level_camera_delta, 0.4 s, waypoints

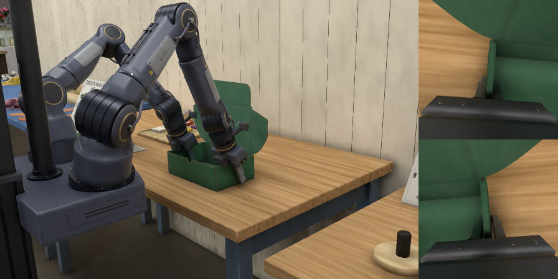R 74 510 1377, 30 92 26, 65 0 -76, 20. L -84 510 1564, 30 92 25, 65 0 -76, 9. Base. Camera 531, -1 27 96, 100 4 0

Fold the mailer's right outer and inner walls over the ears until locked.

R502516500502500498495 L501508501503500497491
